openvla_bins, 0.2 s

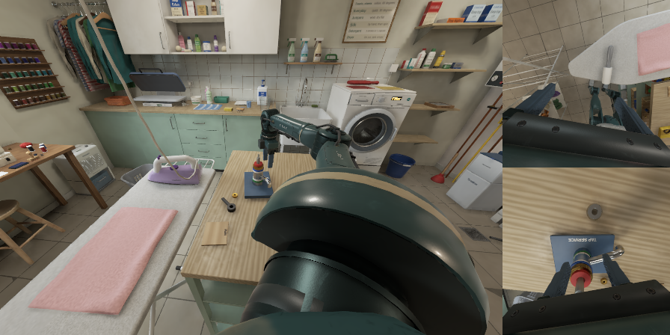R 77 -28 789, 0 84 55, 25 53 -81, 59. L -515 196 -49, 0 84 55, 53 -47 71, 110. Base. Head -58 33. Camera 564, 0 -84 -55

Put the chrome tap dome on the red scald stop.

152 148 134 128 116 120 137 128 128 128 128 128 128 255 128 128 128 128 128
